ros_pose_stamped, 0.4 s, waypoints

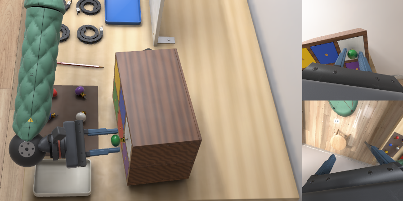R 541 47 400, 0 0 -100, 0 100 0, 110. L 985 461 167, 47 88 0, 80 -42 -42, 36. Camera 1497 41 1222, -42 43 -80, 61 79 10
right_pose: {position: {x: 0.5411, y: 0.0470, z: 0.3998}, orientation: {x: 0.000, y: -1.000, z: 0.001, w: 0.001}}
right_gripper: {position: 0.1100}
left_pose: {position: {x: 0.9849, y: 0.4608, z: 0.1665}, orientation: {x: -0.671, y: -0.225, z: -0.511, w: 0.487}}
left_gripper: {position: 0.0355}

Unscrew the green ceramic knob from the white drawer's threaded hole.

right_pose: {position: {x: 0.5408, y: 0.0474, z: 0.3999}, orientation: {x: 0.000, y: -1.000, z: 0.001, w: 0.000}}
left_pose: {position: {x: 0.9849, y: 0.4611, z: 0.1653}, orientation: {x: -0.538, y: -0.461, z: -0.655, w: 0.263}}
left_gripper: {position: 0.0255}
